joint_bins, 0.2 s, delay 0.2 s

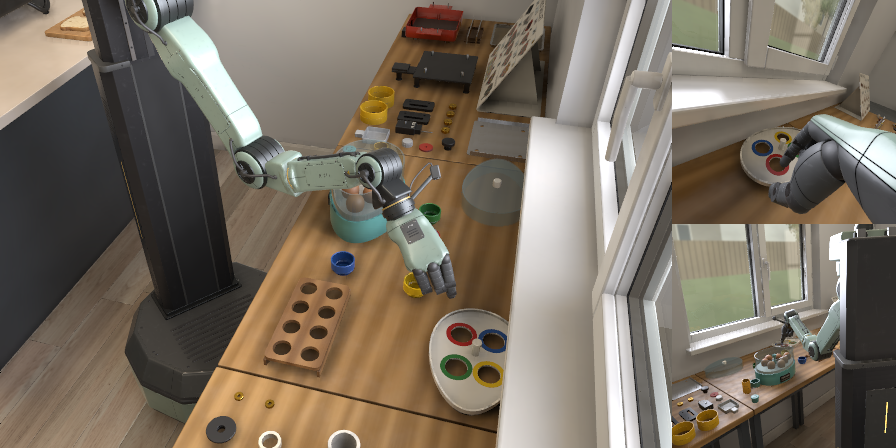R joints -19 34 82 -13 -70 46, 801 229 92, 22 30 -93, 93 -36 10, 16, tips 19 32 149, 20 80 150, 8 53 90, -13 48 80. Torso joints 593. Base. Camera 1420 -423 957, -65 42 -63, 55 83 -1

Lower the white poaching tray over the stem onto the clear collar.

134 147 93 133 142 133 35 128 128 128 128 128 128 128 128 128 128 128 128 128 128 128 128
